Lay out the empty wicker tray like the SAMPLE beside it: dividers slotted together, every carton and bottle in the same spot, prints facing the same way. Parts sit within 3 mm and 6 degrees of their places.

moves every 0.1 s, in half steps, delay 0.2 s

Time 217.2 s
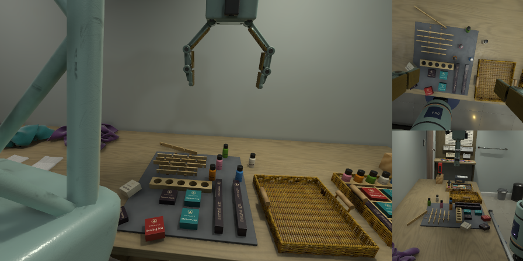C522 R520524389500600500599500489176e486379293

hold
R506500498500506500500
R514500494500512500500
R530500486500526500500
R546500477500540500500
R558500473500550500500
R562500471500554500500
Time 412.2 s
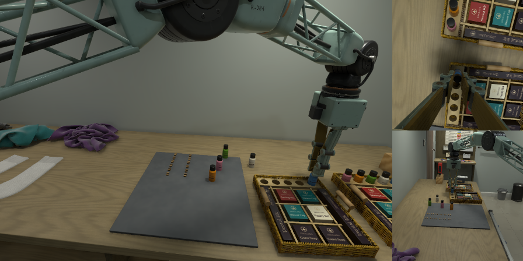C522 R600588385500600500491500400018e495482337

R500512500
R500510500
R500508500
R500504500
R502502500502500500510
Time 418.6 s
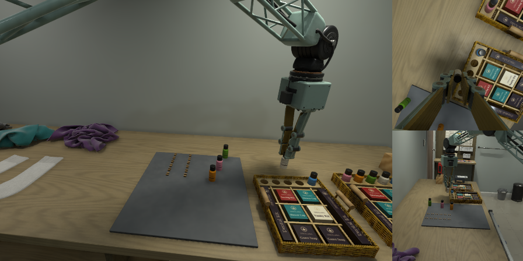C522 R583579394499600501524501403018e484462340

R528528470498490498500
R512528488
R502518500
hold
R498500502500500498500
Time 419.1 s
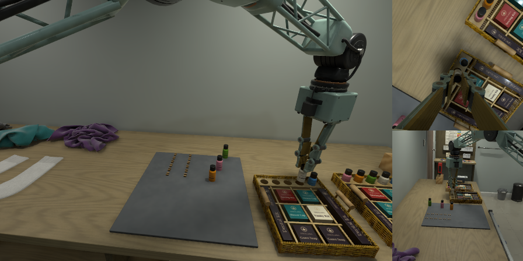C522 R591584386499600500533500405018e489468336

hold
R500500500
hold
R500502500
R500506500
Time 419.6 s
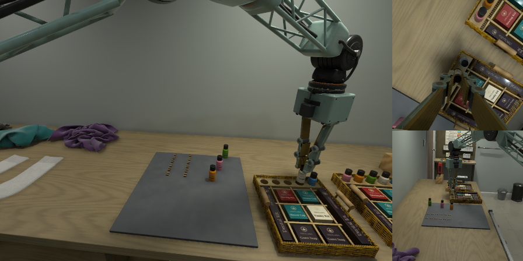C522 R590584386500600500533500405018e488467337

R500510500
R500510500
R500512500
R500510500
R500510500
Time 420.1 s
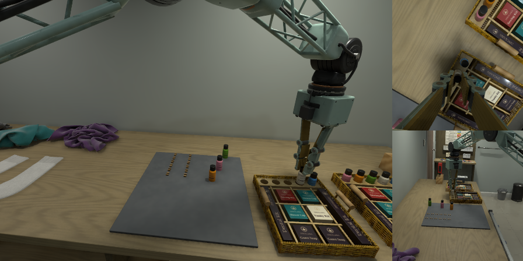C522 R590587386500600500533500405018e489468337

R500510500
R500512500
R500510500
R500510500
R500508500
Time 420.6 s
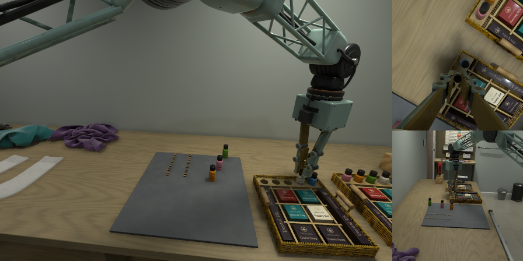C522 R590590386500600500533500405018e489469337

R500506500
R500502500500500500510
R500500500500500500506
hold
hold
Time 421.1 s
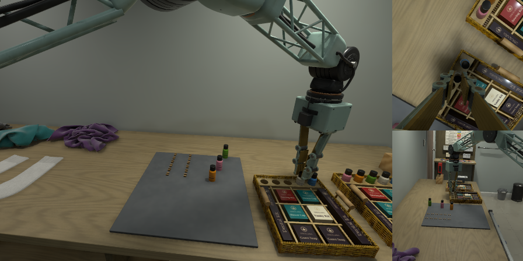C522 R590591386500600500533500405025e490470337

hold
hold
R500486500
R498468502
R490454508
R478454520500500500506
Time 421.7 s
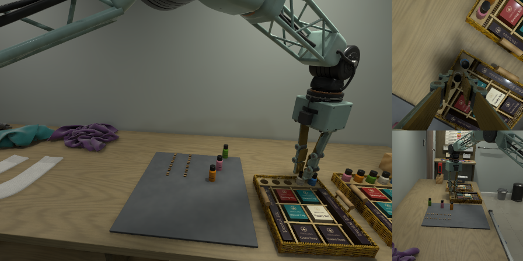C522 R590588386500600500533500405024e489468337

R455472539
R435488555
R423498567
R421500569
R419498569
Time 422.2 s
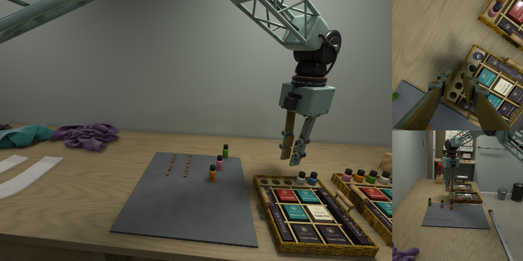C522 R575581399501600500532500405030e480458342

R419500569
R417498569
R419500571
R419498571
R419500569
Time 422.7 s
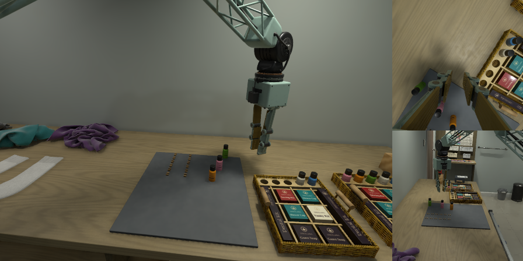C522 R555581416501600500532499405030e467449353

R421500567
R427498563
R445498547
R466500531
R484502514
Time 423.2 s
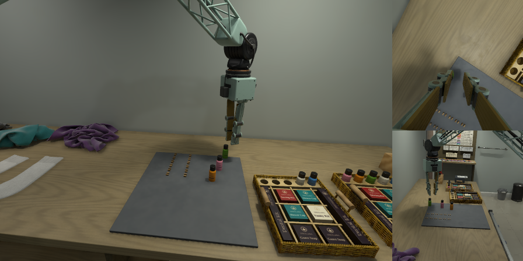C522 R536581433501600499532499405030e456445362

hold
hold
hold
R500516500
R500532500
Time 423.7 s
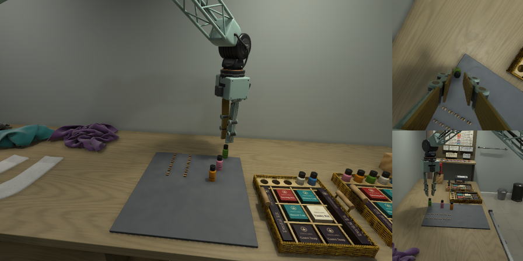C522 R534581435500600500533500405030e455445363

R502540500
R502534500
R500524500
R498516500
hold
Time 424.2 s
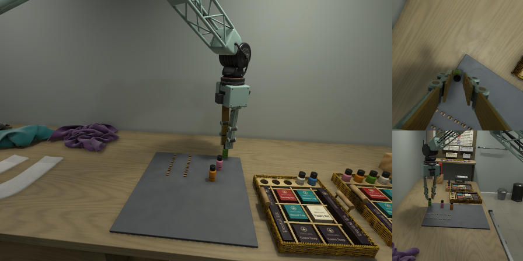C522 R534590435500600500533500405030e457449365

hold
hold
R500500500500500500482
hold
hold
hold
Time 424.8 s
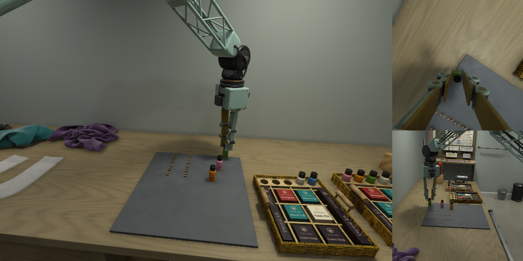C522 R534590435500600500533500405029e457449365

hold
hold
R500500500500500500492
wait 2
R502488500
R504474496
R514454484500504500500
R530446470500510500500
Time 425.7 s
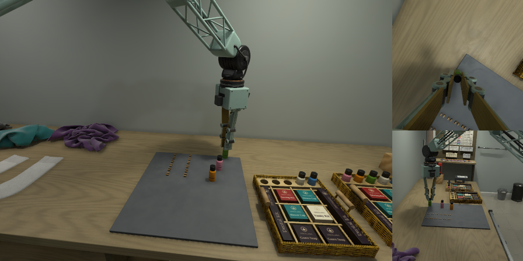C522 R534589435500600500533500405018e457448364

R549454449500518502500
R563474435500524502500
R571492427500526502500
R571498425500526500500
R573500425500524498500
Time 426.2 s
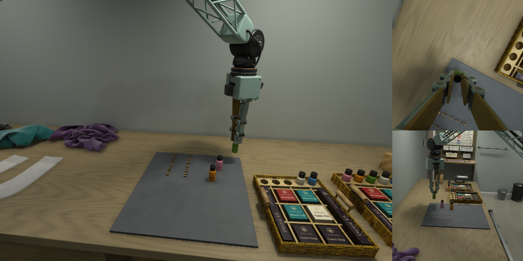C522 R546578423499600500518500402018e463445354

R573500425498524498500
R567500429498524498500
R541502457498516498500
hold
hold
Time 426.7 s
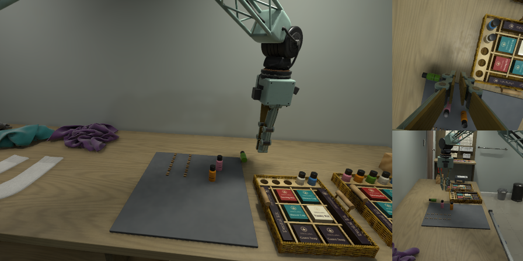C522 R564578403499600501496501400010e473449344

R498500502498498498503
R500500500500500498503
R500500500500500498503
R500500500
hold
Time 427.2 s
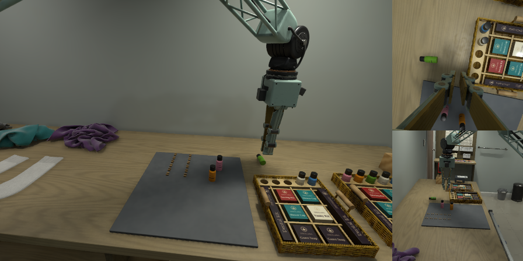C522 R564578403500600500495500400013e472448345

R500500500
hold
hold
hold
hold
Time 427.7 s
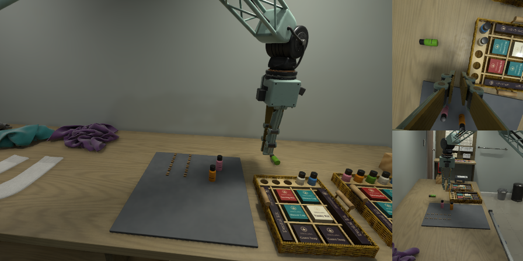C522 R564578403500600500495500400013e472448345

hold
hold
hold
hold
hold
